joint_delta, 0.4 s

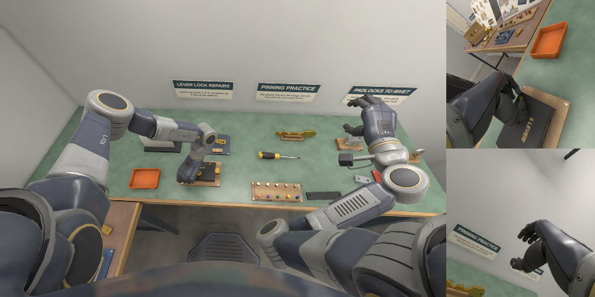R joints -38 17 89 123 50 -66 -53, 479 -358 354, 77 -4 -64, 64 -3 77, 50, tips 15 14 124, 21 79 126, 4 79 125, -12 80 122, -28 82 109. L joints 12 73 -128 64 -78 84 15, 388 168 33, 0 0 -100, 79 -61 0, 6, tips 17 -32 107, 18 -62 107, 6 -44 74, -10 -40 66, -22 -39 59. Torso joints 773. Base. Head 3 58. Camera 103 3 740, 53 3 -85, 5 -100 0

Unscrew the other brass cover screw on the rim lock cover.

Rt500500500i500500500m500500500r500500500l500500499 L501499499499499499499494t500495500i500504501m499500499r500500500l500500500 B500500500
